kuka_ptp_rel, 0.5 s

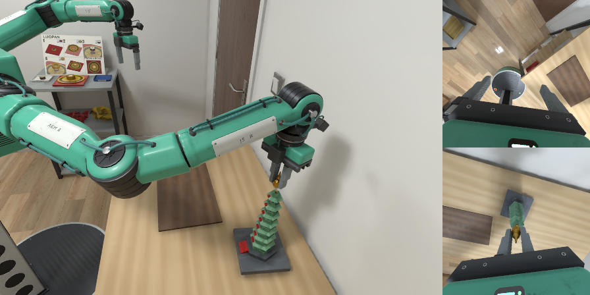R joints 76 85 -52 54 73 -109 -19, 405 -865 302, 0 -1 -100, -26 -96 1, 19. L joints 110 13 -90 84 -71 96 -108, 578 -28 367, 0 0 -100, 0 -100 0, 110. Torso joints 657. Base. Camera -62 -1004 706, 68 47 -57, 61 -79 7

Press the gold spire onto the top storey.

R: PTP_REL {A1 -0.43, A2 -0.46, A3 -0.15, A4 -1.37, A5 0.08, A6 0.39, A7 -0.77}
R: GRIP(0.0)
